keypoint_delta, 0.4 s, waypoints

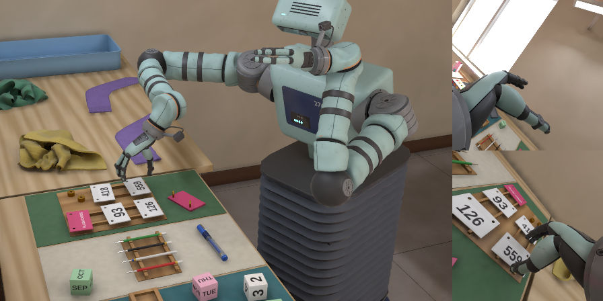R -209 818 1514, 0 100 0, -91 0 -41, 59, tips 13 5 105, 18 76 106, 3 76 105. L 93 418 1348, -98 1 22, 21 20 96, 81, tips 13 10 103, 18 -89 104, 3 -89 105. Base. Camera 868, 2 44 90, 100 -4 0

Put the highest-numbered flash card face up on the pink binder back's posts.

R497509499504501502496500498t500498500i500501500m500501500 L500500499500500501500500501 B500500500
